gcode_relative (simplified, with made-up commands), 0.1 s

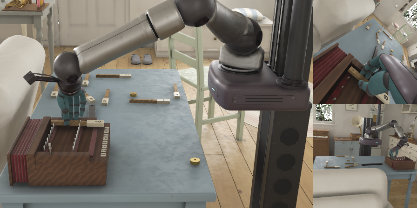R 594 142 883, 1 -6 -100, 12 -99 6, 11, tips 15 35 124, 21 61 126, 4 60 124, -13 57 122, -28 58 109. Base. Camera 397 1419 1431, -5 -93 -36, -100 4 2

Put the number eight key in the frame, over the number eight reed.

G91 G1 X-0.5 Y-0.8 Z8.8 A0.0 B0.0 C0.2 S16.2
